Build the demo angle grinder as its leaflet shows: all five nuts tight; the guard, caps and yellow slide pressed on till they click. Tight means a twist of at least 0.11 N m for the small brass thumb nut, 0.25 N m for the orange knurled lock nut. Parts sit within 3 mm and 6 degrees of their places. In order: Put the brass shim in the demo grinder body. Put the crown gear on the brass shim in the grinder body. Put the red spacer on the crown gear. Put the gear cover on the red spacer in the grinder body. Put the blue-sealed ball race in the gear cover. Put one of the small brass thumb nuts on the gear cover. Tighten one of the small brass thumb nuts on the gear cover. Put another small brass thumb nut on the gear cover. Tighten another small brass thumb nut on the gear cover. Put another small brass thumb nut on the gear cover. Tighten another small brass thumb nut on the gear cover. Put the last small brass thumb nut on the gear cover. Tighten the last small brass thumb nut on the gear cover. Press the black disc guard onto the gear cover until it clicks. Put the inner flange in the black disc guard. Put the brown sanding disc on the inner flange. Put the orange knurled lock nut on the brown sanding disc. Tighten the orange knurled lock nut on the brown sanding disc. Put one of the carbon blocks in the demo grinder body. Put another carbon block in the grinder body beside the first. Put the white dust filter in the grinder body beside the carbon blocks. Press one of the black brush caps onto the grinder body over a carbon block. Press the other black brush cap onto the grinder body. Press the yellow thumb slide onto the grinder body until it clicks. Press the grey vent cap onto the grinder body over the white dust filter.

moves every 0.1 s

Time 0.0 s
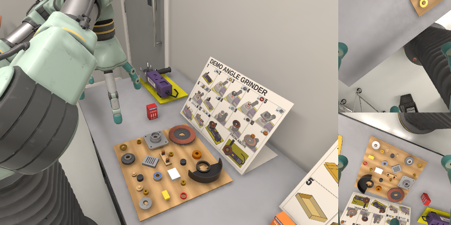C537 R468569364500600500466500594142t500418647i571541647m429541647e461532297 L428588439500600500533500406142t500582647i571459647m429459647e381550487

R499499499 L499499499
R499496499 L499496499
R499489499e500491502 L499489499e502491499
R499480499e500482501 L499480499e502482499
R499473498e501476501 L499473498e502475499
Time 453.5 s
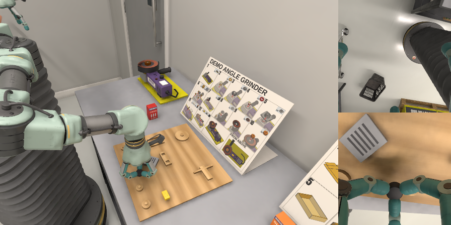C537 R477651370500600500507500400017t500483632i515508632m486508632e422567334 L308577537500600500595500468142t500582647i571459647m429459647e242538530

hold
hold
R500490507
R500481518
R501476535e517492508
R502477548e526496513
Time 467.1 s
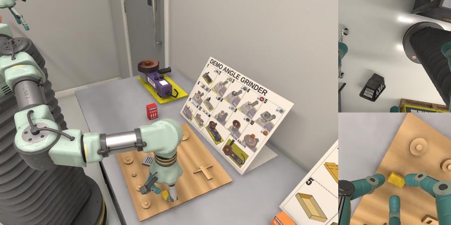C537 R500648352500600500459500591034t500475647i522513647m478513647e430585341 L308577537500600500595500468142t500582647i571459647m429459647e242539530

R498507500
R499510499
R499509499
R499507499
R499504499
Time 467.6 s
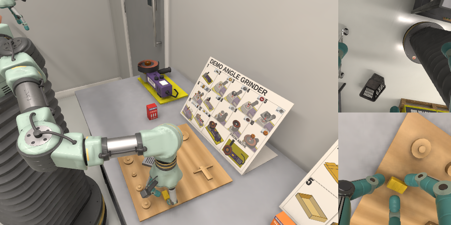C537 R500653352500600500459500591034t500475647i522513647m478513647e430588341 L308577537500600500595500468142t500582647i571459647m429459647e242539530

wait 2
R499499500
Rt500506500i496497500m505497500
hold
Rt500506500i496497500m505497500
Rt500506500i496498500m505497500
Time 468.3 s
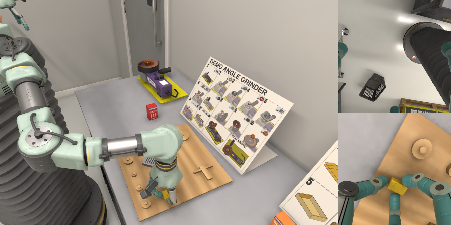C537 R500653352500600500459500591024t500481647i518510647m483510647e430588341 L308577537500600500595500468142t500582647i571459647m429459647e242539530

Rt500506500i496498500m505497500
Rt500506500i495498500m505497500
Rt500503498i496498498m505497497
Rt500509495i488493493m513493492
Rt500515492i481489488m520489487
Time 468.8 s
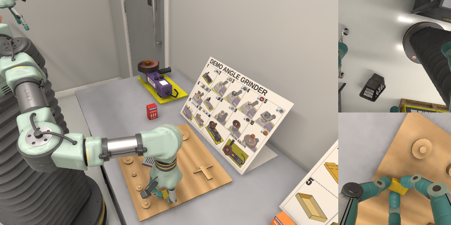C537 R500653352500600500459500591016t500485646i516509647m486508647e430588341 L308577537500600500595500468142t500582647i571459647m429459647e242539530

Rt500517491i479488487m521488486
R498497499
R498494499t500515492
R499490499e500498500
R499488500
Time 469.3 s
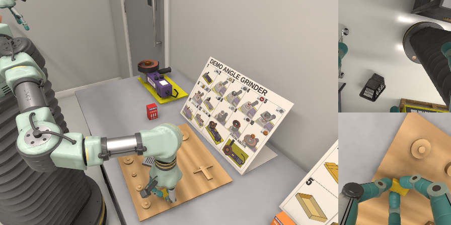C537 R500652352500600499459500591014t500487646i515508646m487507646e430587341 L308577537500600500595500468142t500582647i571459647m429459647e242539530

R499486500
R499484499
R499486499
R499491500
hold
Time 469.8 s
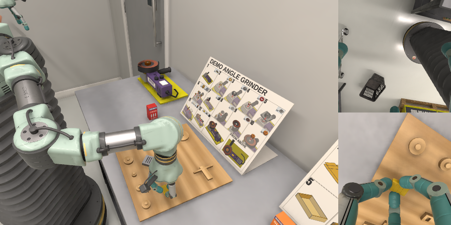C537 R500646352500600500459500591014t500487646i515508646m487507646e430584340 L308577537500600500595500468142t500582647i571459647m429459647e242539530

hold
hold
R498486504i479490487m521490487
R498473510500499500500
R496463524
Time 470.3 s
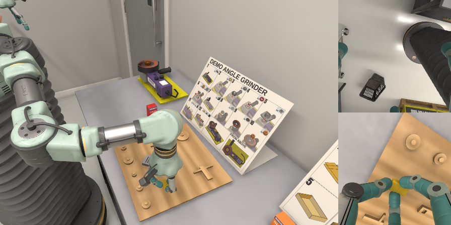C537 R500640354500600500458500591014t500487646i515508646m487508646e430581340 L308577537500600500595500468142t500582647i571459647m429459647e242539530

R495462537e509484502
R495466549
R495471555
R494476558501499501500
R493480559e524496516
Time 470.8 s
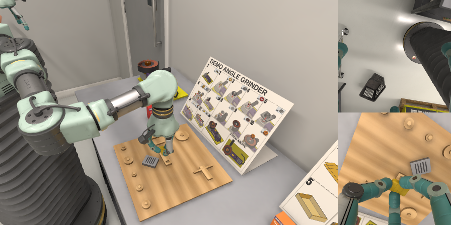C537 R497626378500600499457500590014t500487646i515508646m487508646e436575342 L308577537500600500595500468142t500582647i571459647m429459647e242539530

R493484559e525499518
R494486560e528501522
R493487561500499500500e530500525
R493488562
R493490561
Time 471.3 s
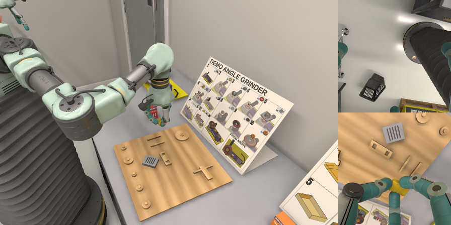C537 R495621407500600499456501590014t500487646i515508646m487508646e449575353 L308577537500600500595500468142t500582647i571459647m429459647e242539530

R494491561
R493493561501499501500
R493494562e532500544
R493494562
R494494562
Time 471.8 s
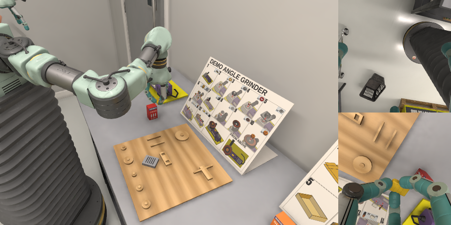C537 R492618437499600499456500590014t500487646i515508646m487508646e464573371 L308577537500600500595500468142t500582647i571459647m429459647e242539530

R493496561
R493497561500499500500
R493498562
R493499562i478490487m522491487
R493500561
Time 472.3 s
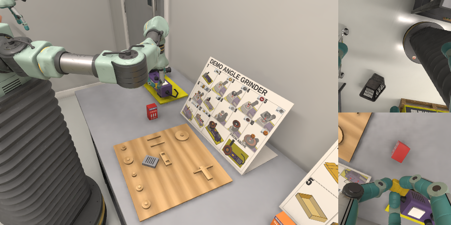C537 R489618466498600499455501589014t500487646i515508646m487508646e474566396 L308577537500600500595500468142t500582647i571459647m429459647e242539530

R493501561501499500500
R493502561
R493503562e502487560
R493505562
R493506561
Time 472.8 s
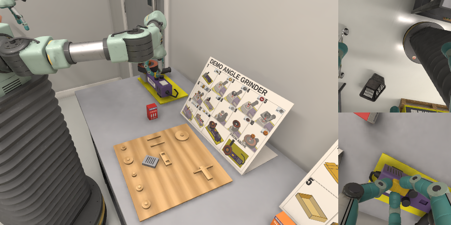C537 R487620496498600499454500589014t500488646i515508646m487508646e477560424 L308577537500600500595500468142t500582647i571459647m429459647e242539529

R493510559501499500500
R493512557
R494515550
R495516540
R497517526
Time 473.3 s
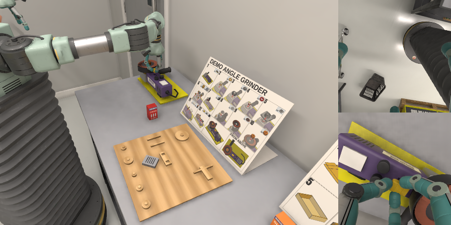C537 R484628520498600499453500588014t500488646i515508646m487508646e472561449 L308577537500600500595500468142t500582647i571459647m429459647e241538529

R498515514
R499509505i478491487
hold
R499499499
hold
hold
